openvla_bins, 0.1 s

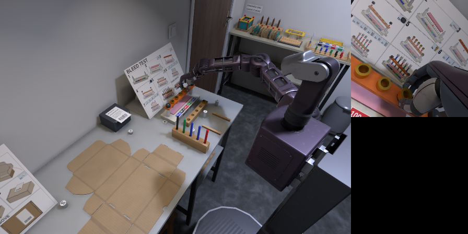R 54 -166 1237, -6 74 66, -78 -45 43, 17, tips 12 25 104, 20 54 105, 5 54 105, -9 36 47, -18 35 43. Base. Camera 843, 3 -73 -69

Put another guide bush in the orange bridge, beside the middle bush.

128 129 129 128 128 128 7 128 125 129 128 130 129 128 130 129 128 128 128 128 128 128 128 128 128
